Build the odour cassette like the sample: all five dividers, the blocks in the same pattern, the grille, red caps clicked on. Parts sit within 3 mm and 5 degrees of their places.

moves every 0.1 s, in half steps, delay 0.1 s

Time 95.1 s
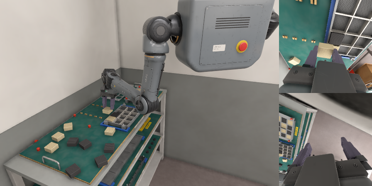C524 R597569590500600500599500517094e650483540 L449645510490598481590501457046e504605448

L567502582504498502500
L562506576
L553510566e491496529
L534518542501498499500e489496518
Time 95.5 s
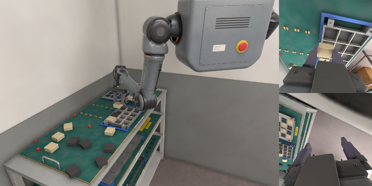C524 R597569590500600500599500517094e650483540 L463646527490598483591502458046e502605455

L517528519499498499500
L507526505497500497500
L501518501
L499508501499500499500
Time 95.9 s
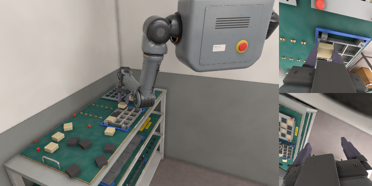C524 R597569590500600500599500517094e650483540 L467651531491598482591500458046e502604457

hold
hold
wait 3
L500502500
L500506500
